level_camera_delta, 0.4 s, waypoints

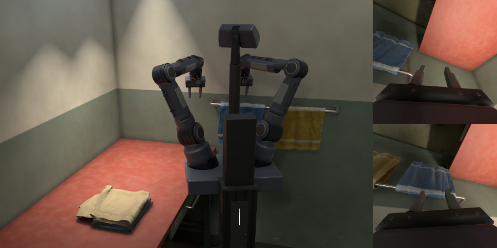R 310 516 2083, -2 93 38, -100 0 -7, 50. L 41 515 2066, -2 93 37, -100 0 -6, 49. Base. Camera 1768, -1 32 95, 100 2 0

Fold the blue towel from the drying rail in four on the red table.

R500500500500500500500 L500500500500500500500 B500481397
